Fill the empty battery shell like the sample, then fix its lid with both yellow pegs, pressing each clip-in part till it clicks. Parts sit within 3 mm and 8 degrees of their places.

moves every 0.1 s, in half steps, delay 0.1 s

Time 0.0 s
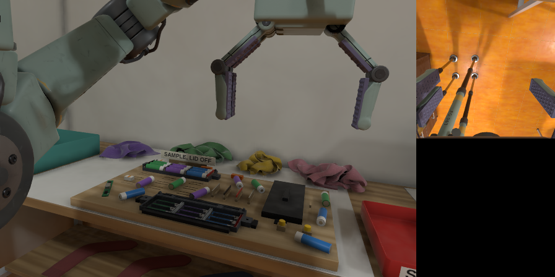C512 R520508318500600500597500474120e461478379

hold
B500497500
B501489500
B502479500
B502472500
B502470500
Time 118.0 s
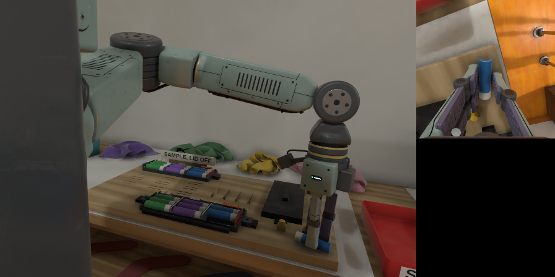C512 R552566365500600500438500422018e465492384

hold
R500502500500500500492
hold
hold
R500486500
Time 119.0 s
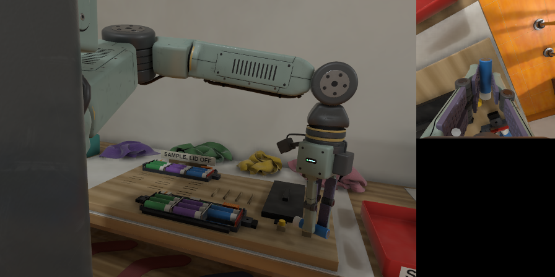C512 R549558366501600502426502433017e462488383

R451500517512588502500e445518505
R448500517512594504500e443520503
R448500517513596506500
R448500517512594507500
R448500517514594508500
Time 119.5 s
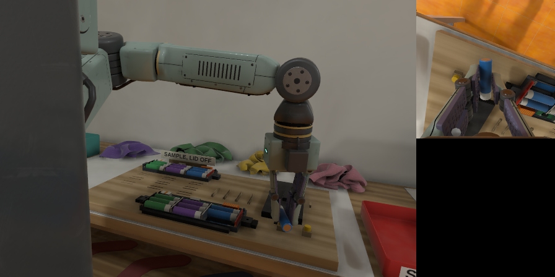C512 R538557370504599510400504499017e447492384

R447500519514596511500
R447500519514596511500
R448500517514594514500
R448500517516594515500
R448500517517594517500
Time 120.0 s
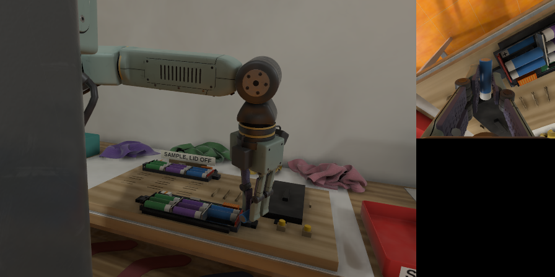C512 R524557374507598518434491575017e431495381

R449500518516592518500
R449500518518588519500e442516476
R455500515516580518500
R464500512513566516500
R475506508508544512500
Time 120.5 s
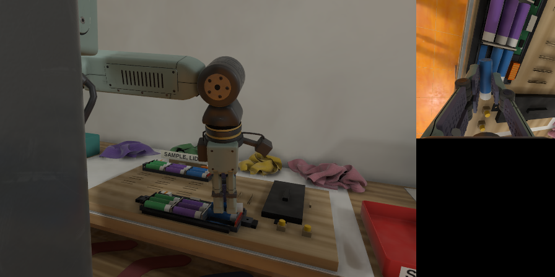C512 R511558379510596527510472596017e415498375

R485512506507526508500
R493510502502512504500
hold
R500502500500500500500
hold
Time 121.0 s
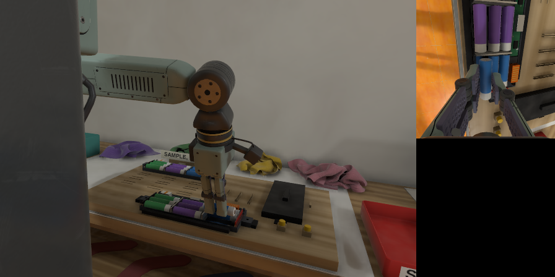C512 R507559380510595528533470589017e411500373

hold
hold
R501506498
R501512498
R501518498
R501520498
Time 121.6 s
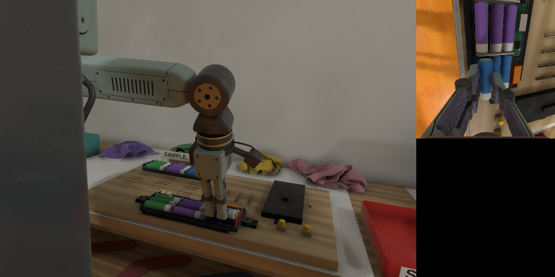C512 R507561380510595529533469589017e411500373

R500518500
R500512500500500500510
R500504500500500500506
hold
hold
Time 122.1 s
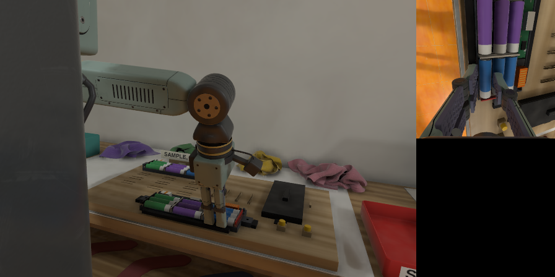C512 R507564380510595529533469589023e411502374

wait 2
R499494502489500504500
R499486502477500510500
R499486494467500512500
R497490488464500512500
R496498486471500510500
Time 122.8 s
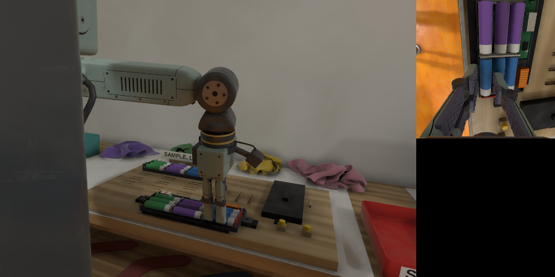C512 R507562379505599515534484593023e413501375

R496506489482500506500
R498514493492500504500
R498514499
R499512502
R500512500
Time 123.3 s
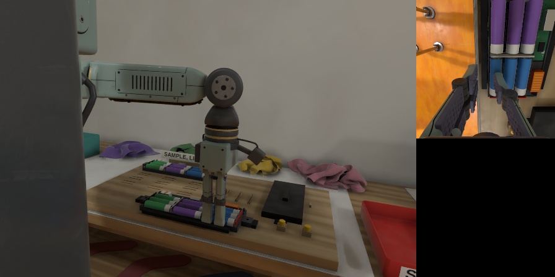C512 R506563377500600500535500594023e416503377

hold
R498512499
hold
hold
R498496499
R503482503497496500500
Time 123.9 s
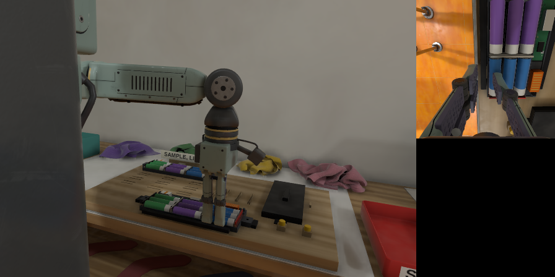C512 R506563377500600501535499594023e416503377

R521468522500482500500
R542466544500464500500
R566478568500444500500
R582494584500428500500
R588500591500422500500
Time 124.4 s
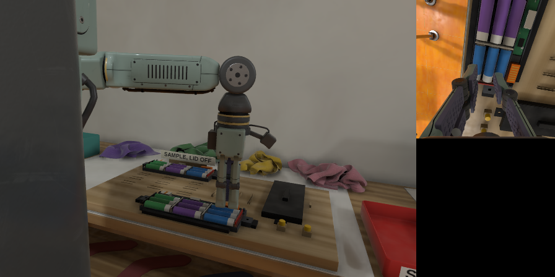C512 R514557386500600500511500599023e424498379

R594500596501420498500
R594502596503420500500
R593502595503418500500
R593500598503418500500
R590500595504422498500
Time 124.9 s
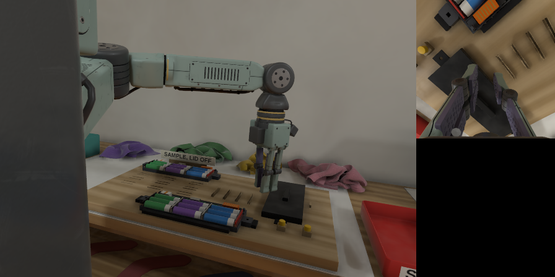C512 R538557410499600499443501582023e451497385

R579500581504432498500
R566502568504442498500
R545506546503460500500
R527512530503474500500
R513510516
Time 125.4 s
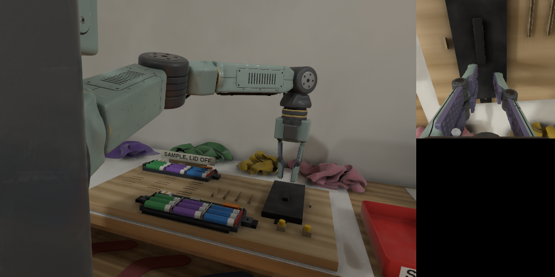C512 R556557429500600499408500540023e478500384

hold
R502502501501500498500
R500502500
hold
hold
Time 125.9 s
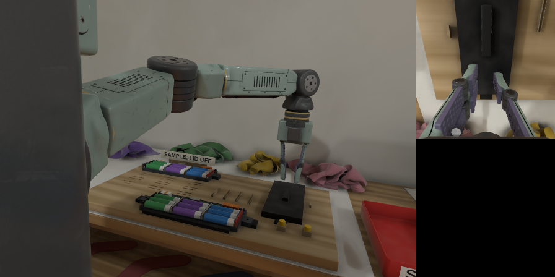C512 R558559431500600500406500535023e481501384

hold
R492500481
R484500459
R476500440
R473504435
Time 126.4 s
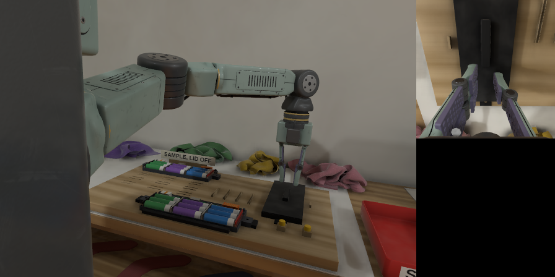C512 R556559425501600501406500535023e476500385

R480516448499500502500
R489526468
R496526486
R498518496497500500485
R500510500
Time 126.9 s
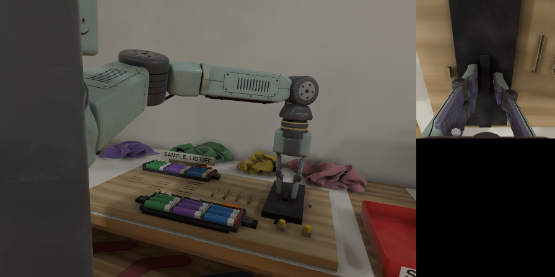C512 R552564416500600500406500535023e467499386

R500504500500500500500
R500502500
hold
hold
R502482501
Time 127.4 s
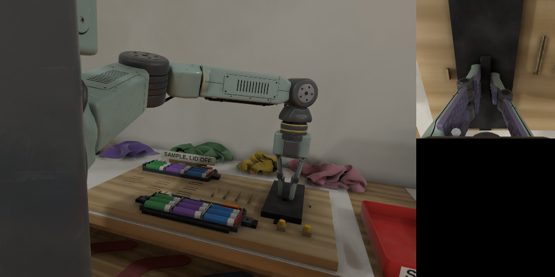C512 R552565416500600500406500535013e467500386

R496466499500502500492
R476456491500518500500
R450460483500538500500e443486501
R419474470500564500500
R390490461499584502500
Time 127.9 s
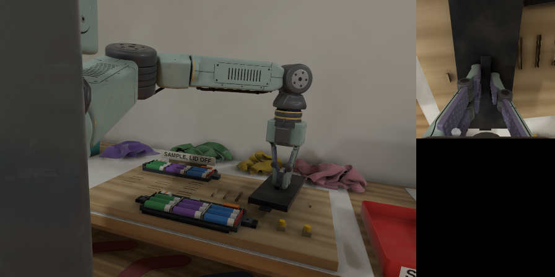C512 R546556414500600501414500551013e462496385

R373500454499596502500
R367500452497600500500
R368500450496602502500
R370500452497600503500
R386502457499590502500
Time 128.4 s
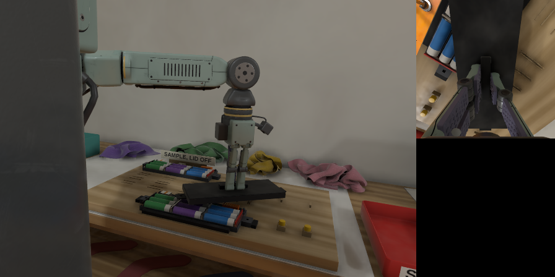C512 R513555401500600501484499599013e428497381

R405502465499574502500
R433508475497552503500
R458512485497532503500
R482510493499516502500
R494506498
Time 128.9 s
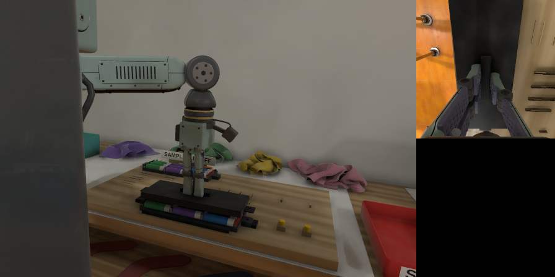C512 R495557395500600500532500595013e408502371

hold
hold
R502500501
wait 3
R497502500500500497500
R496506502498500496500
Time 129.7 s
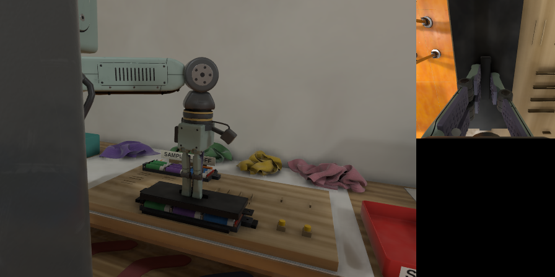C512 R494558395500600500535500594013e407503371

R496508502498500496500
R499508502
R503506497
R505504497
R507506498502500504500
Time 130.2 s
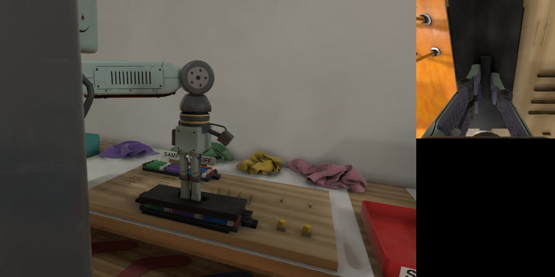C512 R493559395502600499534500594013e406505371

R504508498504500508500
R501508498504500508500
R500504500
R496502502
R493502502
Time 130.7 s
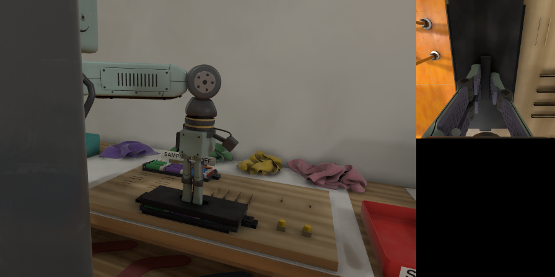C512 R494561394498600501534500594013e408503372

R493500502500498503500
R493500502
hold
R495502503
R493506502500500500500
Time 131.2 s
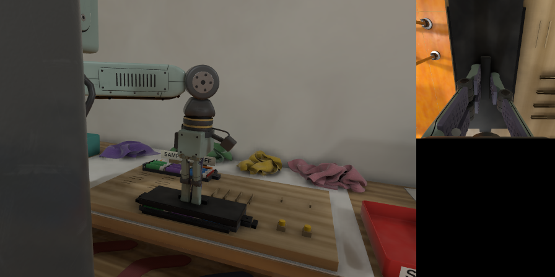C512 R494561395498600501534500594013e407503372

R493512502498498499500
R493512502498498499500
R496514502
hold
hold
R497506500
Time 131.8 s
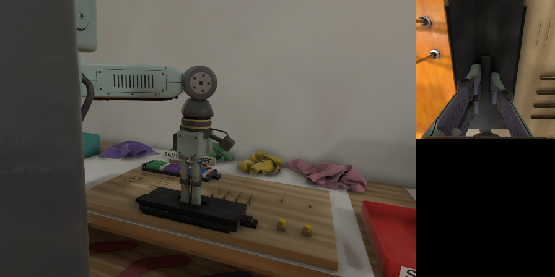C512 R494562395500600501535500594013e407504371

R500498500
R500494500
R501492498500500500500
R501494498502500501500
R504500498502500504500
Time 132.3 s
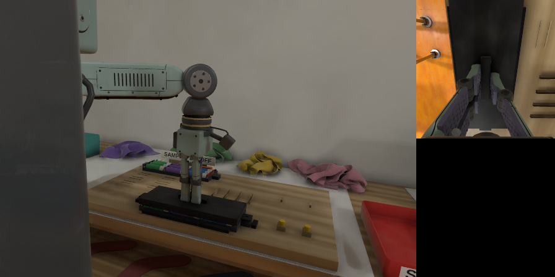C512 R494561394500600500534500594013e407504371

hold
R502504501500500503500
R496502502
hold
R494502501
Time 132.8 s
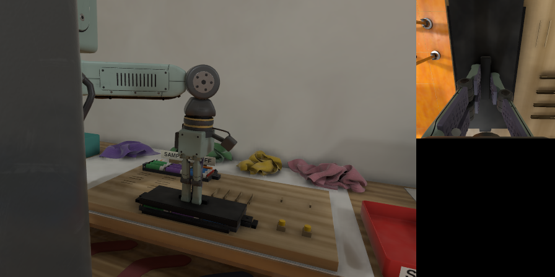C512 R494561395498600501534500594013e408503372

R495502503
hold
hold
R494506501500498500500
R494510501
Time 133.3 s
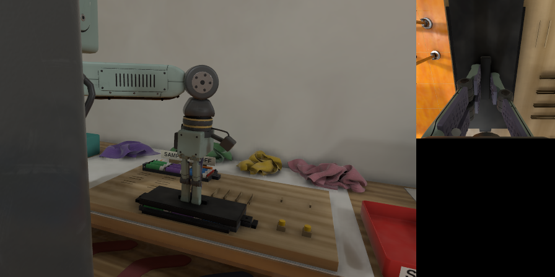C512 R494561395499600501535500594013e407504371

R494512501500498500500
R496512502500498500500
R496514502
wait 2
R497508500
R500502500
R500500500
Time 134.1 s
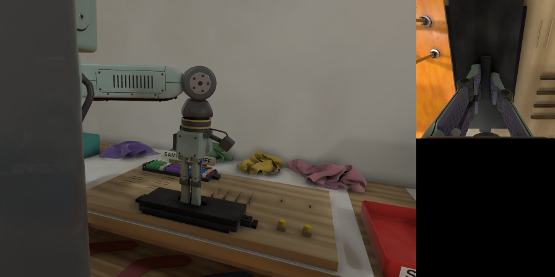C512 R494562395500600500534500594013e406505371

R500500500500498500510
hold
hold
R500500500500500500500
hold
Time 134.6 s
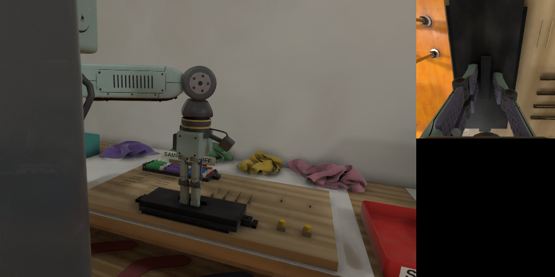C512 R494562395500600500534500594022e406504371

hold
R500484500
R506468499
R532468489500496503500
R565480480501490508500
R602492469502484514500e611470553
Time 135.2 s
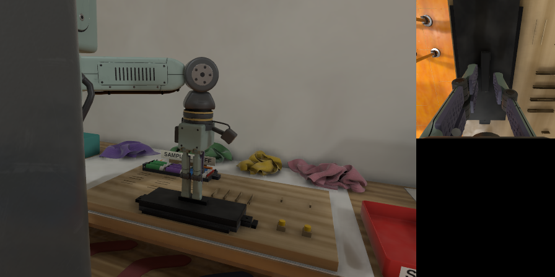C512 R496557394500600500533500594023e409502372

R621498464502482517500
R632500460503480515500
R635500460505480517500
R616504465504482514500
R600506468504484511500
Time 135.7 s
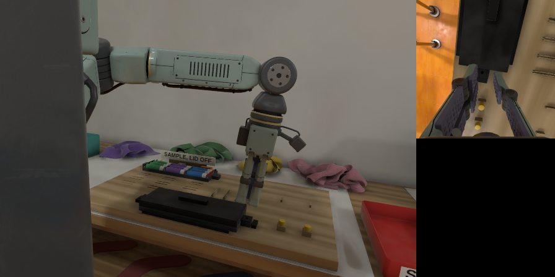C512 R526556385485599501517502599023e445494384

R568514480504490508500
R543518488502494504500
R518514497
R506506499501500498500
R500502500
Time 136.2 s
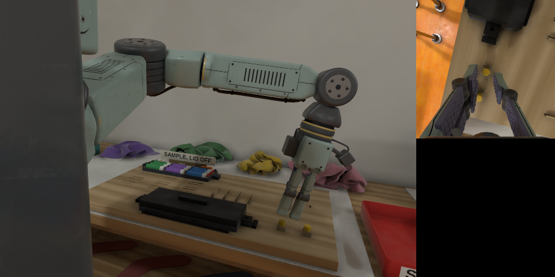C512 R543559380478597501508501600023e467494384

hold
hold
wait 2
R500508500
R503514500
R503522500
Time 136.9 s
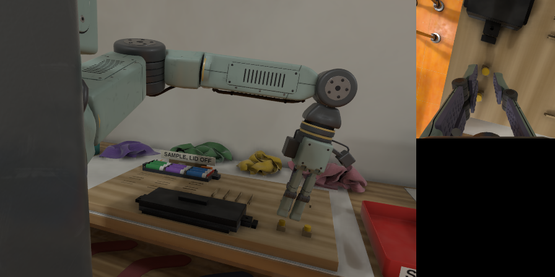C512 R543560380478598502508500600023e466494385

R502524501
R500520500
R500512500500500500483
R500506500
R500504500
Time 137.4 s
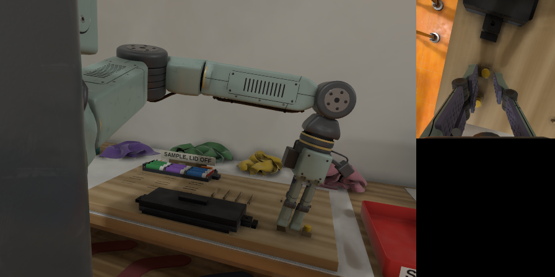C512 R543564380478598502508500600023e467497385

hold
hold
hold
R500482500
R497464500500498500500
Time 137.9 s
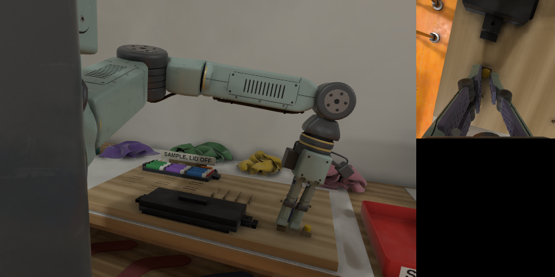C512 R543565380478598502508500600011e467497385

R481454505500492500500
R458458510500486500500
R435474517500478500500
R421492521500472500500
R432508517499476502500
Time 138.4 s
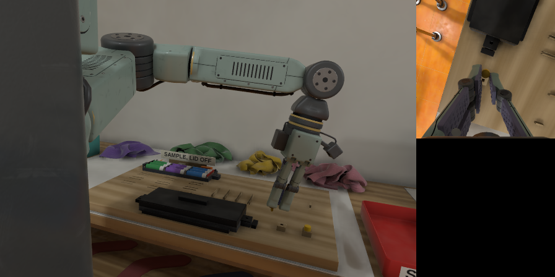C512 R536556382479598500499499600011e459491384

R456516511499484502500
R481514505
hold
R499502502500500500500
hold
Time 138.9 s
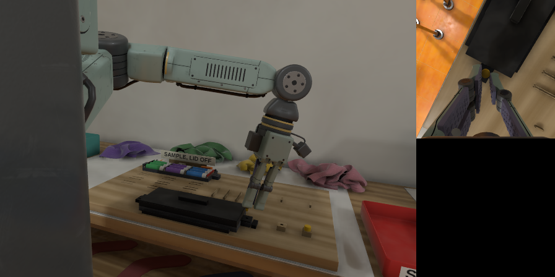C512 R525558384478598497486500599011e448492384

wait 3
R501504498
R503510500
R503514500
R500516500
R500512500
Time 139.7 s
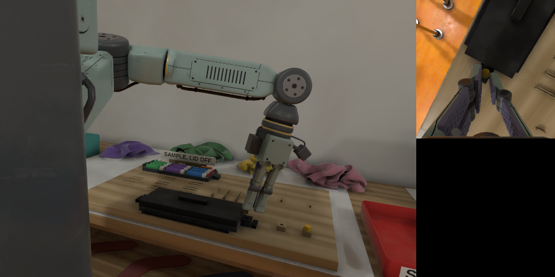C512 R526560384478598497486500599011e449493384

R500510500
R500510500
R500512500
R500512500
R500516500
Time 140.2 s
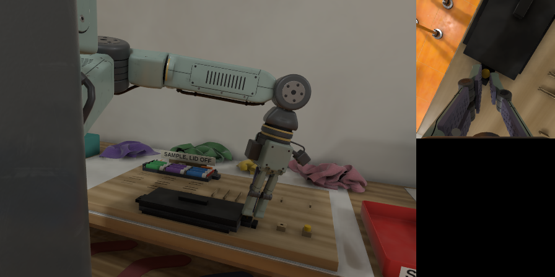C512 R526563384478598497486500599011e449494385

hold
hold
hold
R500518500
R500522500
R500526500
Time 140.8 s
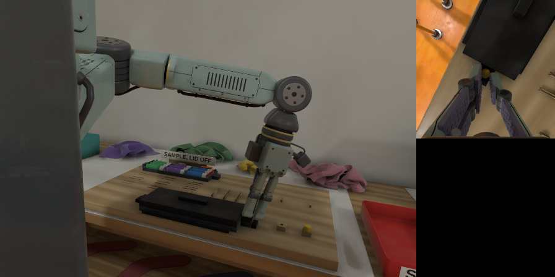C512 R526563384478597497486500599011e449494385

R500530500
hold
hold
R500512500
R500504500
R500502500
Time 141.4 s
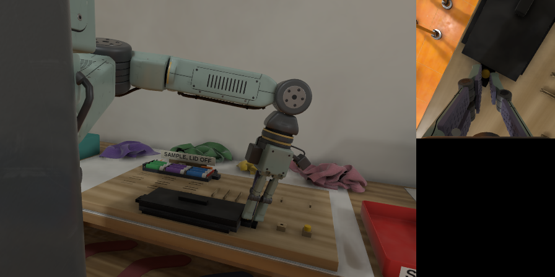C512 R526565384478597497486500599011e450495385

R500500500500500497510
R500500500498500499506
hold
R500500500500500500500
R500498500
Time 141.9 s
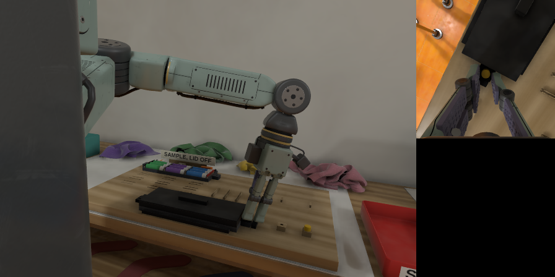C512 R526565384478598497486500599017e449495385

R501496498
R503494500
R503490500
R502488501
R502492501
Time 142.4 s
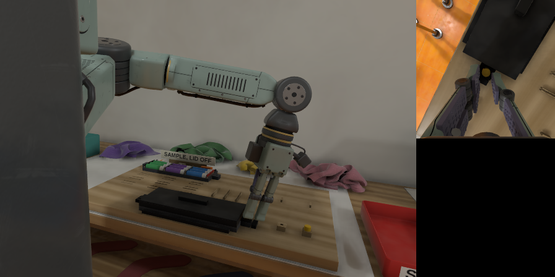C512 R526563384478598497486500599017e449494385

hold
hold
hold
R500486500
R507472498500504497505
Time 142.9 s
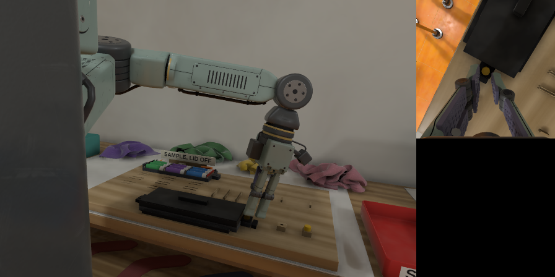C512 R526562384478598497486500599017e450494384

R540472486495524478500
R575484473490546458500
R590496467492558450500
R591500470494558449500
R570508477499546460500
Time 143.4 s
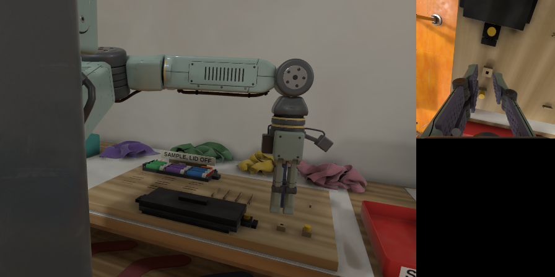C512 R539557380501600495514505599022e448498386

R545514485500528474500
R522512492500514487500
R508506496499504494500
R500502500
hold
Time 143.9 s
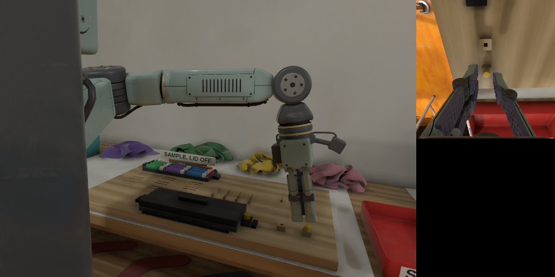C512 R550559376520598492537500593022e448506387

hold
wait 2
R502506501
R503514503
R502522501
R500524500e500522503
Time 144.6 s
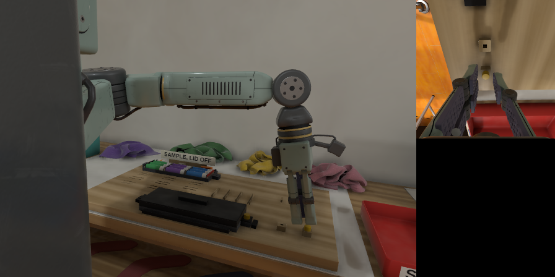C512 R550561377520598492537500593022e447507387

R500520500e500520503
R500514500501500498484e497508500
Re497504500
R500504500500500500500
hold
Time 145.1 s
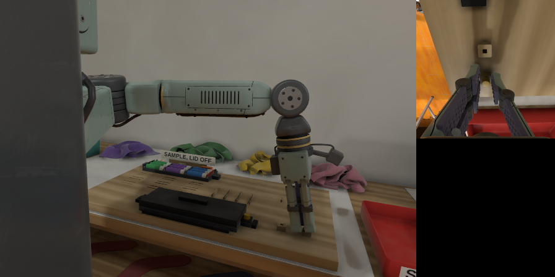C512 R550565377521598492537499593016e447511388

hold
hold
R500488500
R497472500
R486452504500502500500
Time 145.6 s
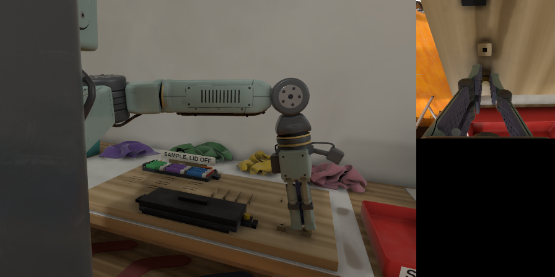C512 R550563377521598492537500593011e447510388

R471446510500506500500
R444460522500510500500
R417480530499512502500
R393494537499516502500
R382500541499518502500
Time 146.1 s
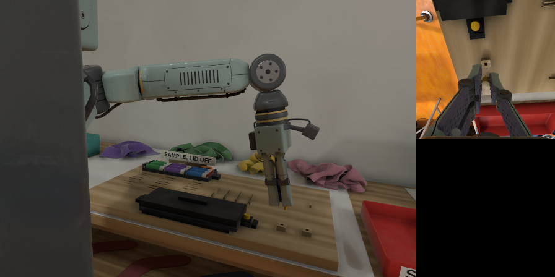C512 R536554382520598491544500590011e437507385

R378500543500518503500
R381500543500518503500
R378502543502518501500
R379502542500518500500
R379500542499520502500
